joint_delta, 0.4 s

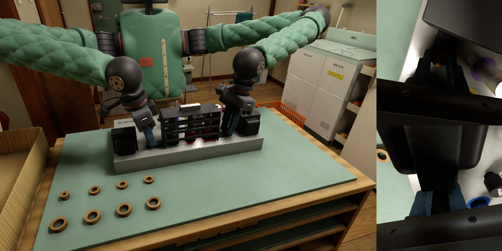R joints 112 41 -110 108 -67 69 -39, 730 -93 84, -4 23 -97, -99 -17 0, 24. L joints 113 47 -110 112 107 -68 -20, 726 151 82, 4 -24 -97, -98 -17 0, 23. Torso joints 488. Base. Camera 1303 -129 470, -83 22 -51, 25 97 0

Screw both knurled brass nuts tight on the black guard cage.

R559494436547422426958491 L457482546451563409069491 B500500500
